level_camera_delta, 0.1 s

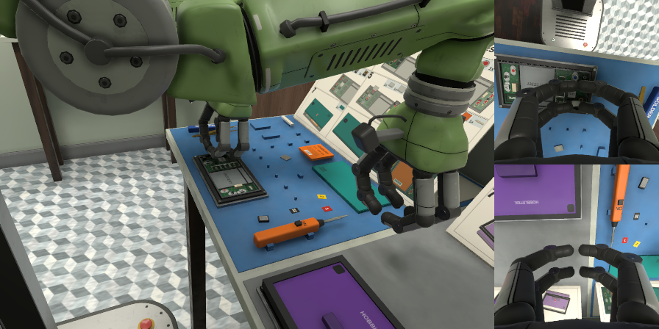R 200 265 321, 0 100 0, -38 0 92, 6, tips 18 -11 131, 18 11 131, -18 11 130, -18 -11 131. L -38 324 560, -17 98 -3, -48 -5 88, 0, tips 19 8 130, 18 -6 130, -18 -13 131, -18 11 131. Base. Camera 350, 3 53 85, 100 -6 0

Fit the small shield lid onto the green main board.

R500500500t500500500i500500500m500500501r500500500 L483503487499511501500t500500499i500502499m500504498r500496498 B500500500
